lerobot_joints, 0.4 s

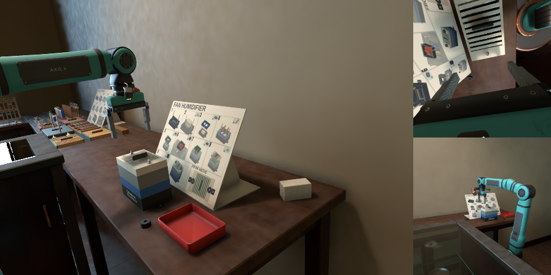R joints -15 -14 102 0 92 -81, 496 122 209, 0 1 -100, -99 -10 0, 110. Camera 250 -765 407, 50 82 -27, 84 -54 -10
{"j1.pos": -15.5, "j2.pos": -13.7, "j3.pos": 101.6, "j4.pos": 0.5, "j5.pos": 91.7, "j6.pos": -80.6, "grip.pos": 100}

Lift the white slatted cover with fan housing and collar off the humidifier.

{"j1.pos": -9.0, "j2.pos": -16.5, "j3.pos": 106.3, "j4.pos": 0.1, "j5.pos": 90.2, "j6.pos": -86.0, "grip.pos": 100}
